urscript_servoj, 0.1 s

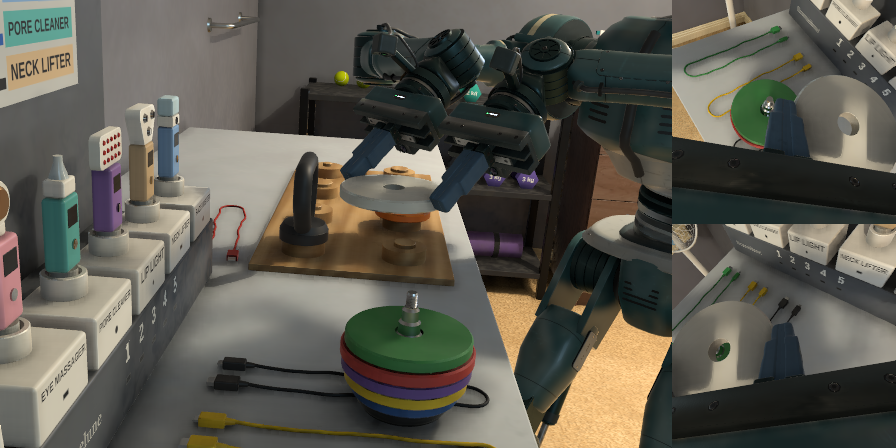R joints 91 29 -85 95 -137 76 71, 634 -96 222, 79 -1 -61, -1 -100 0, 0. L joints 98 20 -94 90 -133 73 78, 633 42 223, 79 0 -62, 0 -100 -1, 0. Torso joints 360. Base. Camera 1253 533 434, -66 -69 -30, -74 67 6
servoj([1.5846, 0.5002, -1.4781, 1.6586, -2.3992, 1.3232, 1.2348]) # right
rq_move(255) # right
servoj([1.7127, 0.3489, -1.6430, 1.5728, -2.3215, 1.2824, 1.3561]) # left
rq_move(255) # left
set_torso([0.360])
set_base([0.000, 0.000, 0.0000])

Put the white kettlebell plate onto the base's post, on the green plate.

servoj([1.5849, 0.4960, -1.4678, 1.6785, -2.3925, 1.2966, 1.2315]) # right
rq_move(254) # right
servoj([1.7138, 0.3367, -1.6313, 1.5772, -2.3220, 1.2627, 1.3621]) # left
set_base([0.000, 0.002, 0.0475])
